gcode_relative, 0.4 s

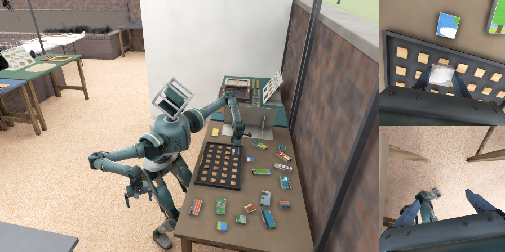R 197 -476 918, -1 1 -100, -50 -87 0, 110. L 378 281 900, 0 0 -100, 46 -89 0, 49. Base. Camera 1043 -1102 1983, -53 68 -50, 79 61 -1

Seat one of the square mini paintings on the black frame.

T2 G91 G1 X-2.1 Y-1.5 Z-11.8 A-0.2 B-0.3 C-2.0 S41.0
